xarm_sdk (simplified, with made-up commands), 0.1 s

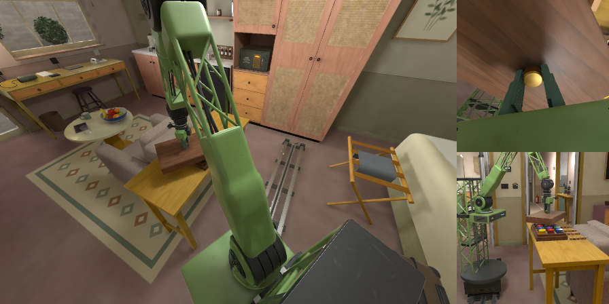R 713 -51 136, 0 0 -100, 76 -64 0, 31. Base. Camera 7 147 754, 58 -42 -70, -59 -81 0
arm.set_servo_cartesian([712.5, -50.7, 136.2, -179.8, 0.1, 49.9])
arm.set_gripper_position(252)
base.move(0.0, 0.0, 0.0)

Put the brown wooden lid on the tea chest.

arm.set_servo_cartesian([722.5, -86.2, 138.2, -180.3, 0.1, 58.9])
arm.set_gripper_position(0)
